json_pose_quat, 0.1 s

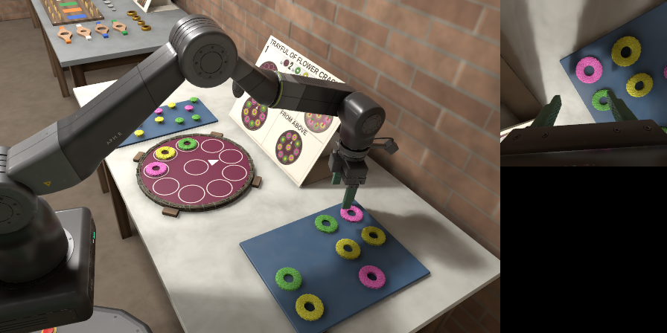R 769 22 78, -1 1 -100, -16 -99 0, 78. Base. Camera 331 -606 739, 23 74 -63, 96 -26 4
{"arm": {"position": [0.769, 0.022, 0.078], "rotation": [0.003, -0.997, 0.079, 0.003], "gripper": 0.078}, "base": [0.000, 0.000, 0.000]}

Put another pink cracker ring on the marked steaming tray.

{"arm": {"position": [0.797, 0.005, 0.059], "rotation": [-0.001, -0.996, 0.085, 0.000]}}
